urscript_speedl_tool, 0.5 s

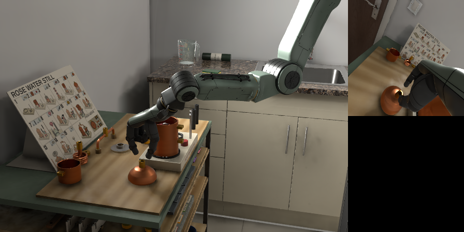R -95 540 1197, -4 100 3, -87 -5 50, 15, tips 20 32 148, 21 79 149, 8 53 88, -13 49 79. Base. Camera 1504, 0 33 94, 100 -1 0

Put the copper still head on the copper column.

speedl(in_tool([-0.001, 0.000, 0.003, 0.00, 0.00, 0.00]), a=5)
rq_move(214)
set_thumb([0.000, 0.000, 0.000])
set_index([0.000, 0.000, 0.000])
set_middle([0.000, 0.000, 0.000])
set_ring([0.000, 0.000, 0.000])
set_base([0.000, 0.000, 0.000])
